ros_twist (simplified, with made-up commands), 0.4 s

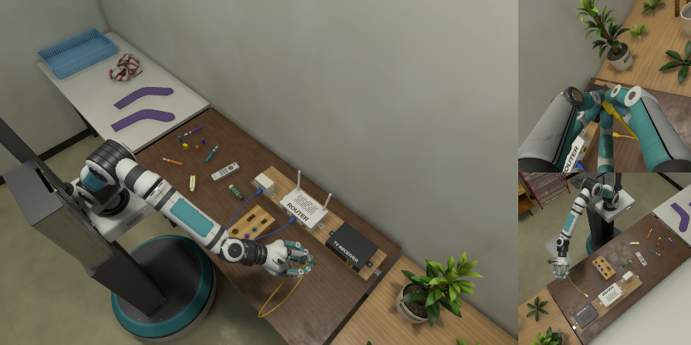R 388 -716 1103, 65 -61 -46, -34 30 -89, 15, tips 0 -14 147, 15 -6 147, 16 7 147, -7 14 147, -14 -5 147. Base. Camera 66 -902 2049, 39 46 -80, 72 -70 -5

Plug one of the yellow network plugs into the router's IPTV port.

twist: {linear: {x: 0.116, y: 0.099, z: -0.187}, angular: {x: 0.08, y: 0.13, z: 0.49}}
gripper: {position: 0.023}
thumb: {thumb_x: 0.000, thumb_y: 0.000, thumb_z: 0.000}
index: {index_x: 0.000, index_y: 0.000, index_z: 0.000}
middle: {middle_x: -0.002, middle_y: -0.002, middle_z: -0.001}
ring: {ring_x: 0.000, ring_y: 0.000, ring_z: 0.000}
little: {little_x: 0.000, little_y: 0.000, little_z: 0.000}
cmd_vel: {linear: {x: 0.000, y: 0.000}, angular: {z: 0.000}}
